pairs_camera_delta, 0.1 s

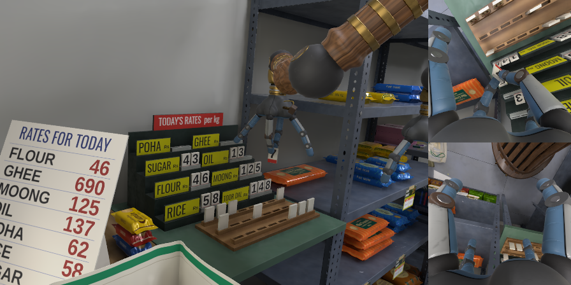R 586 101 968, -6 98 20, -98 -2 -20, 195, tips 0 -110 179, 109 0 179, 0 109 179, -109 0 179. L 198 18 1151, -6 98 20, -48 14 -86, 3, tips 0 11 179, 127 0 171, 0 -12 180, -134 0 168. Base. Camera 436, 7 -98 -20

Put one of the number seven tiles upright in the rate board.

R: position x=+0 y=+0 z=+0 | L: position x=-11 y=-12 z=+17 rotation rx=+1.6 ry=-20.8 rz=-4.1 grip=-3 thumb thumb_x=+0 thumb_y=-5 thumb_z=-3 index index_x=+0 index_y=+0 index_z=+0 middle middle_x=+0 middle_y=+8 middle_z=-4 ring ring_x=-1 ring_y=+0 ring_z=-1 | base forward=+0 left=+0 turn_left=+0.0
